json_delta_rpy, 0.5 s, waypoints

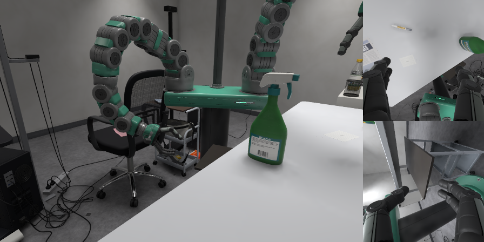R 419 -170 688, -8 90 -43, 4 -42 -90, 59, tips 0 -39 145, 12 38 147, -12 37 147. L 535 419 1087, 0 0 -100, 25 -97 0, 126, tips 0 75 145, 12 -74 147, -12 -74 147. Camera 1280 -12 1097, -94 -14 -32, -15 99 0

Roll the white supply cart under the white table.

{"done": true}
